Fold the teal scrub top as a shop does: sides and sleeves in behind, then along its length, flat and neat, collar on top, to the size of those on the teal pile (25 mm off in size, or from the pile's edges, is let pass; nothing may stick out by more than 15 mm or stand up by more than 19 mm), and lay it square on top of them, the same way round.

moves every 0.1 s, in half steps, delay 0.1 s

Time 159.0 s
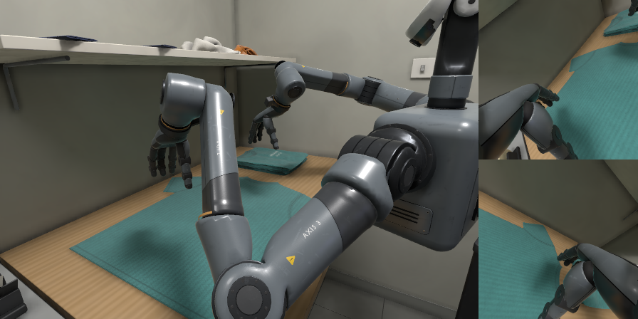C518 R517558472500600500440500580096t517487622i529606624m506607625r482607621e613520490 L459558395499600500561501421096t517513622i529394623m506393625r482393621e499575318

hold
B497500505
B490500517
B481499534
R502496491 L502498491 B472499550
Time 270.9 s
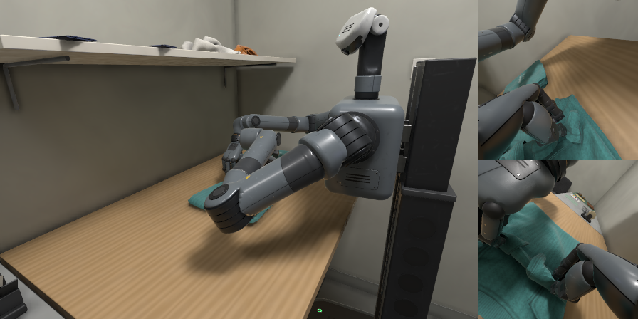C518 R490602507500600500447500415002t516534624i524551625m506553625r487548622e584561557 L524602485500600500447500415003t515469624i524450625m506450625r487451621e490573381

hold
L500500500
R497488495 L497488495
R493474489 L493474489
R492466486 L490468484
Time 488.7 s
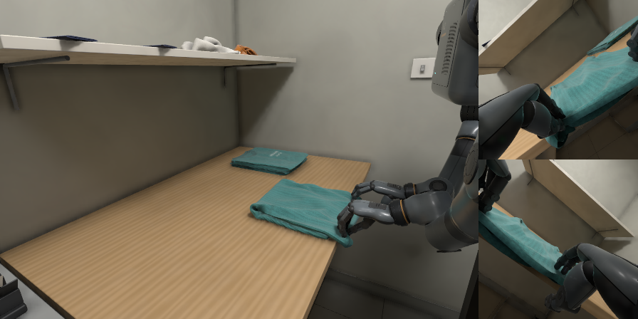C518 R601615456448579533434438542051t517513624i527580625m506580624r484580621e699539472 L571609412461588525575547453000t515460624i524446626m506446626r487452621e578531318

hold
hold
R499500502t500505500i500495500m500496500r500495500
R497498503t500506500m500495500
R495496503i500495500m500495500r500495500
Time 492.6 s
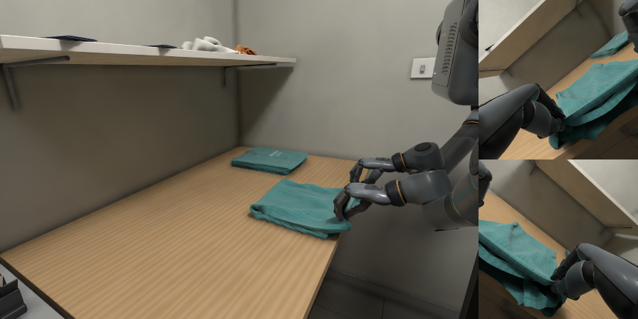C518 R596596459461589524425454547000t514537624i524550625m506552626r487547620e708533472 L568596414461589525576546453000t515460624i524446626m506446626r487452621e577527315

R498490501 L496490501
hold
hold
hold
hold
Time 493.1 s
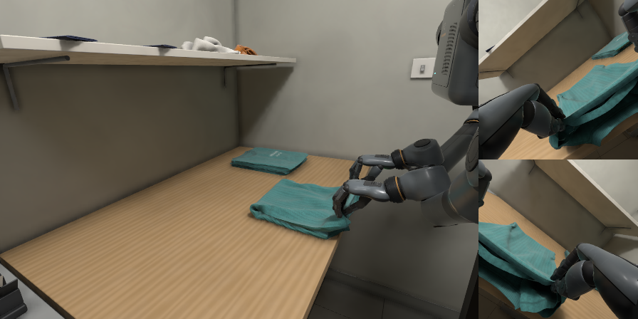C518 R595594459462589524425455547000t514537624i524550625m506552626r487547620e709532472 L567594414461589525575546453000t515460624i524446626m506446626r487452621e575526315

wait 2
L500498500
R497494503 L497494503
R489486507 L489486507499500498500
R482480511 L482480511
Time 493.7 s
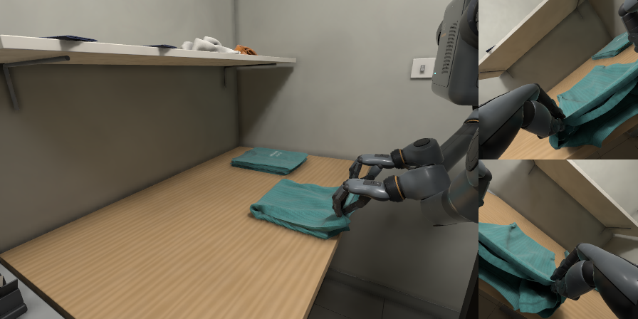C518 R595593459462589524425455547000t514537624i524550625m506552626r487547620e709532472 L567594415461589525576546453000t515460624i524446626m506446626r487452621e575526315

R479476514t509543476 L479476514
R475472515499498498500 L477472516498500499500
R473470515 L475470517
R472466518498500499500 L472468518
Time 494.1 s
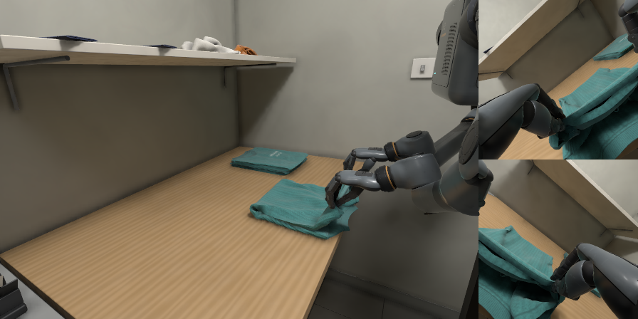C518 R590588462462590524424455547000t514537624i524550625m506552626r487547620e708533471 L562588418463590524576544453000t515460624i524446626m506446626r487452621e573525315

R470466520498500499500 L470466518499500498500
R468464521 L468464521
R466464521499500496500 L468464521497498497500e476490510
R464462522i498475487 L466462521
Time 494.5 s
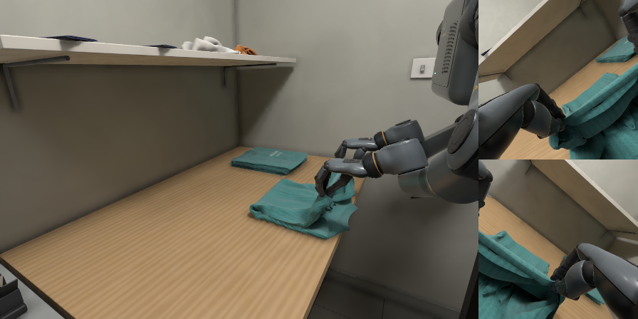C518 R583581467463590522423457547000t514537624i524550625m506552626r487547620e705535471 L556581422464590523577543453000t515460624i524446626m506446626r487452621e570523315

R465460524497500497500e470518512 L465460524497500497500
R465460524497498495500 L463460524497500497500
R463460524497498495500 L463460524497498495500
R463460524497500495500 L463460524498498494500
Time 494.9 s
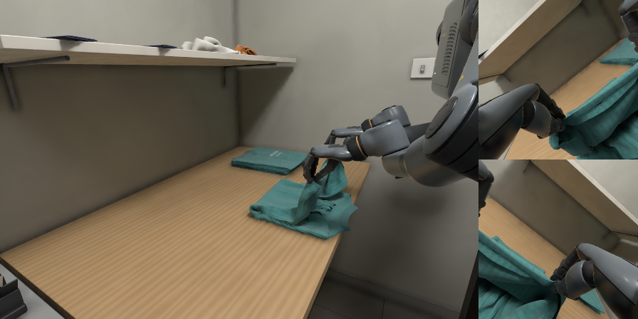C518 R575572471466592520421461548000t514537624i524550625m506552626r487547620e699539473 L548572427466592520578539452000t515460624i524447626m506446626r487452621e564520318

R463462524497500495500 L463462524498500494500
R463464524498500494500 L463464524497500495500e470484518
R461466527498500494500 L463466524497500495500
R463468526497500495500 L463466524497500495500
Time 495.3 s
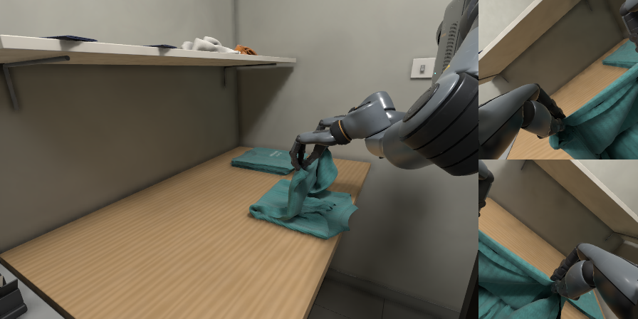C518 R567564477470594518420465548000t514537624i524550625m506552626r487547620e689544475 L540564432470594518580535452000t515460624i524447626m506446626r487452621e559518322

R463470524497500495500 L463468524497500495500
R464472522497500495500 L464472522497498497500
R466474521497500495500e450508521 L466474521497498497500
R468476521499498496500 L468476521497500497500
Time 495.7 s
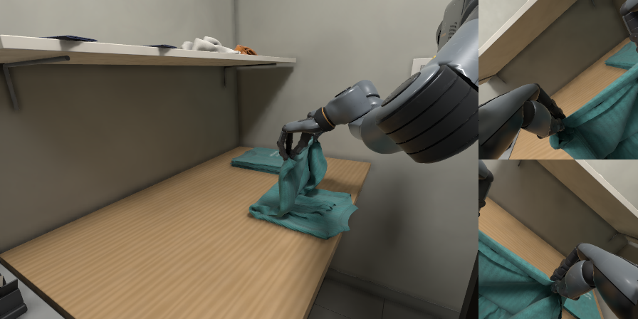C518 R559558482474595515418470549000t514537624i524550625m506552626r487547620e678547478 L532558437474595516582531451000t515459624i524447626m506446626r487452621e554516326

R470478520499498496500 L470480520497500497500
R473482517497500497500 L473482517499500496500
R477484516497500497500 L477484514499500496500e483486515
R484490510 L482488509
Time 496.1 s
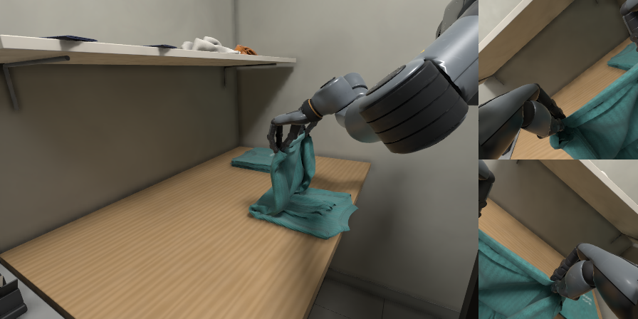C518 R553554486477596513417473549000t514537624i524550625m506552626r487547620e668548482 L526554441477596514583527451000t515459624i524447626m506446626r487452621e550514330

R491494504
hold
R502498499
hold
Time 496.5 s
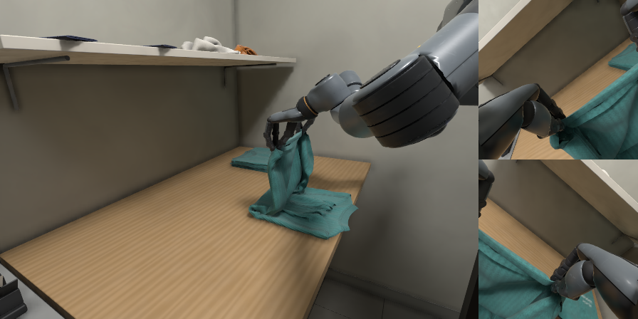C518 R551553487477596513417474549000t514537624i524550625m506552626r487547620e665548483 L525553442477596514583527451000t515459624i524447626m506446626r487452621e549512332

hold
hold
hold
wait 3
L501500502499500498500
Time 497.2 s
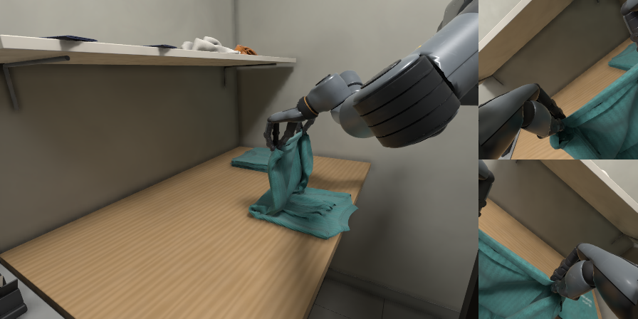C518 R551553487477596513417474549000t514537624i524550625m506552626r487547620e665548483 L525553442477596514583527451000t515459624i524447626m506446626r487452621e549512332

B507500499
B520500497
B534500494
R489506507499500498500 L489506505 B546500491
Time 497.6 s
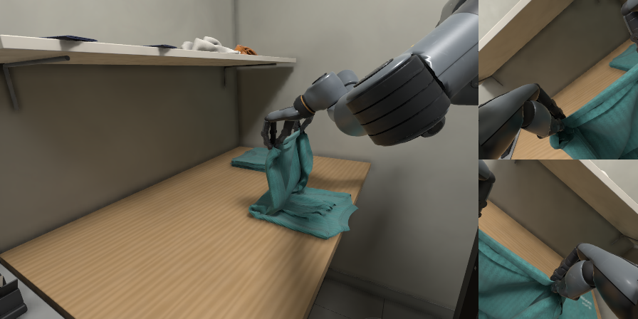C518 R548552489476596514417473549000t514537624i524550625m506552626r487547620e662548485 L521552444477596514583527451000t515459624i524447626m506446626r487452621e545513334

B554499490
B560499490
B561499491
B559499492
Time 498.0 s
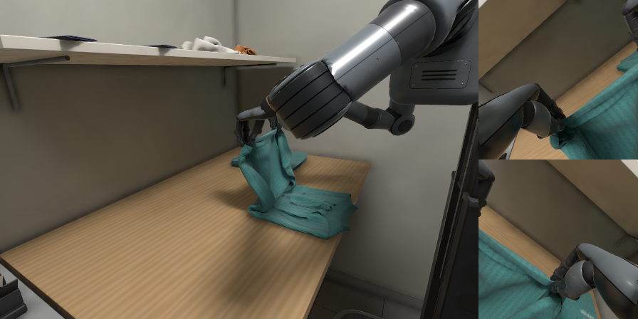C518 R528553504478596514418474552000t514537624i524550625m506552626r487547620e644548495 L500553459478597514582526448000t515459624i524447626m506446626r487452621e524512347

B554499492
B545499494
B533500497
B519500499
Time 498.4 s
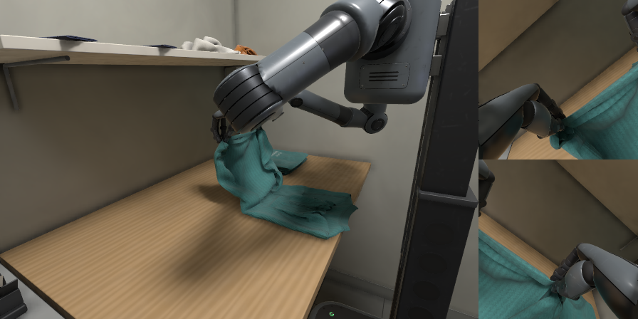C518 R511553517478597514420474554000t514537624i524550625m506552626r487547620e626548505 L481554473479597515580525446000t515459624i524447626m506446626r487452621e502512361

hold
hold
hold
hold
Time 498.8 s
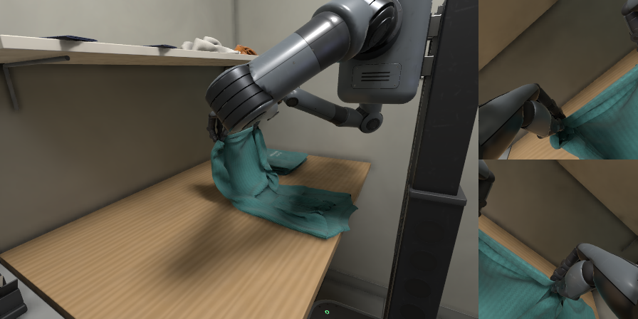C518 R509552518478596515420474554000t514537624i524550625m506552626r487547620e622548508 L480553474479597515580526446000t515459624i524447626m506446626r487452621e497512363

hold
hold
hold
hold
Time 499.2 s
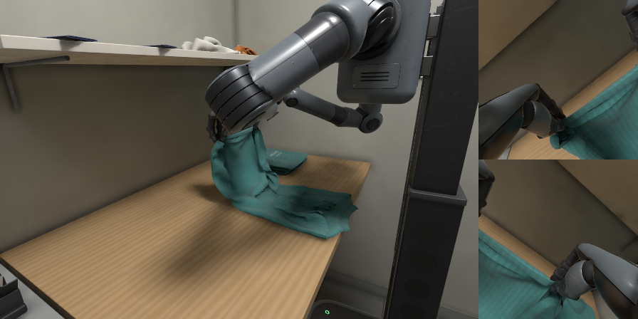C518 R509553518478597514420474554000t514537624i524550625m506552626r487547620e622548508 L479553475479597515580526446000t515459624i524447626m506446626r487452621e497512363

hold
hold
hold
hold
